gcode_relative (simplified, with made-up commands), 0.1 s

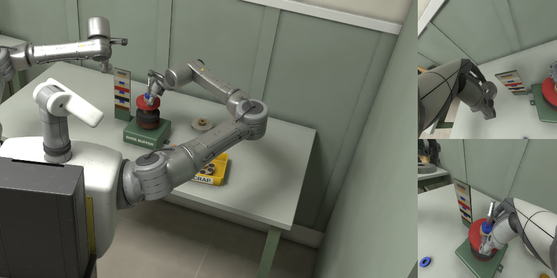R 686 -138 924, -3 46 -89, 100 7 0, 18, tips 16 26 122, 18 73 124, 7 48 68, -11 47 60. L 704 28 1028, 0 0 -100, -98 -20 0, 26, tips 15 -20 122, 17 -77 124, 7 -49 68, -11 -47 60. Base. Camera -850 -347 1929, 80 -2 -60, 5 -99 10

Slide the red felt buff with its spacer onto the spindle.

T1 G91 G1 X0.0 Y0.0 Z0.0 A0.0 B0.0 C0.0 S18.3
T1 M100 (thumb) -0.2 -1.1 0.1
T2 G91 G1 X0.0 Y0.0 Z0.0 A0.0 B0.0 C0.0 S11.7
